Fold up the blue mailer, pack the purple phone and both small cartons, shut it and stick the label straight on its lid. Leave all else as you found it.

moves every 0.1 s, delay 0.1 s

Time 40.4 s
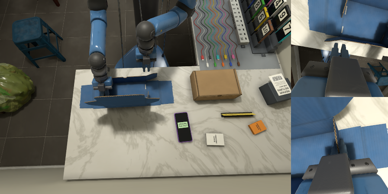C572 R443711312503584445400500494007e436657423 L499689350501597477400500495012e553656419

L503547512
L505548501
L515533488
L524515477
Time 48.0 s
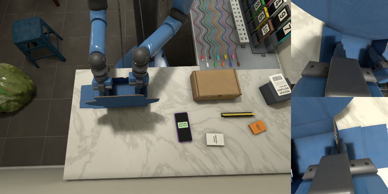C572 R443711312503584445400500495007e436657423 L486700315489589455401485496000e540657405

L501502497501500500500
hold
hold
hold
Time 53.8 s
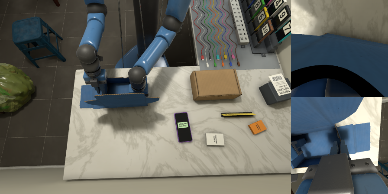C572 R441690316502594467400500495012e437655412 L489712311501598482400500495000e531655389

R482502499508500500488
R463504501514500500500
R454508500515499501500
R453513500513498501500
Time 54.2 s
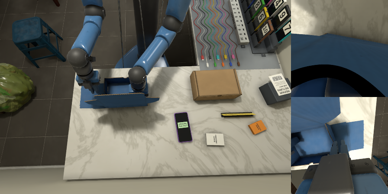C572 R431691317502598479400500494012e435654407 L489712311501598482400500495000e531655389

R455516499511497501500
R456519498508496501500
R458522497507496501500
R461525497506497501500
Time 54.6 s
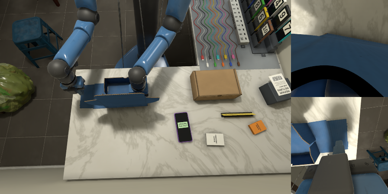C572 R411698317501600494401501489000e429651398 L489712311501598482400500495000e531655389

R471527497504498501500
R482527498502499501500
R492523498501499501500
R499518498
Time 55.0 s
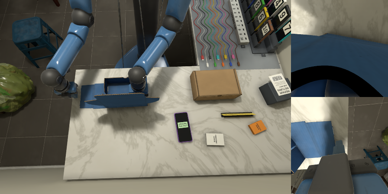C572 R400709317501600500401501486000e424648392 L489712311501598482400500495000e531655389

R502513498
R504510499
R506506499
R507503499
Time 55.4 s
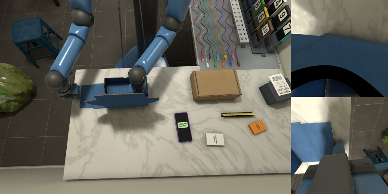C572 R402714317500600500401500486000e425648392 L489712311501598482400500495000e531655389

R507502499
R507502498
R505501498497500499500
R505500498493500499500
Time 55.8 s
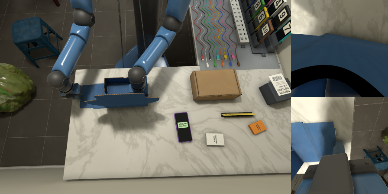C572 R403714317499600499401499486000e425648393 L489712311501598482400500495000e531655389

R505500498488501498500
R505499498484502497500
R505499499486507494500
R506499500490511490500
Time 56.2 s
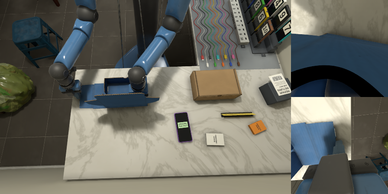C572 R403713317501597478400500493000e428653405 L489712311501598482400500495000e531655389

R506498499494508484500
R506497499496503479500
R506496498498500476500
R507496498500499475500
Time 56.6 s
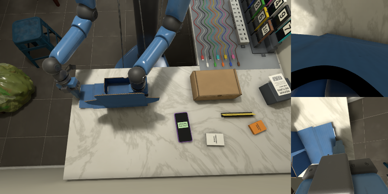C572 R404711317521593470402522500000e426654407 L489712311501598482400500495000e531655389

R507495498499497475500
R508492498499496477500
R512480499503496484500
R516469499507495491500
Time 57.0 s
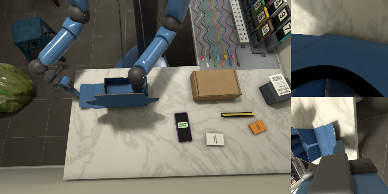C572 R406707317552580471415553496000e418651401 L489712311501598482400500495000e531655389

R521465499508494496500
R524466499507495499500
R529473500505497500500
R534480500503498500500
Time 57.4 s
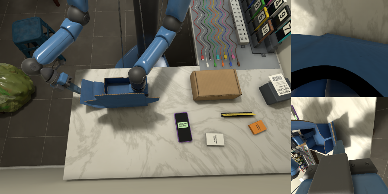C572 R417691318557581483418557496000e420650398 L489712311501598482400500495000e531655389

R537483500
R537483500
R538487500
R540491500
